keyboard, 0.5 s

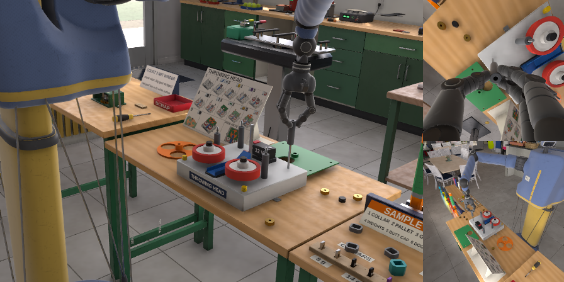R 302 547 1614, -4 100 0, -100 -4 -3, 10, tips 0 -16 176, 15 16 178, -15 17 177. Base. Camera 1548, 1 36 93, 100 -3 0

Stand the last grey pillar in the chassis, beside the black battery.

> f61 x10 thumb 0 -3 1 index 0 2 0 middle 0 1 1
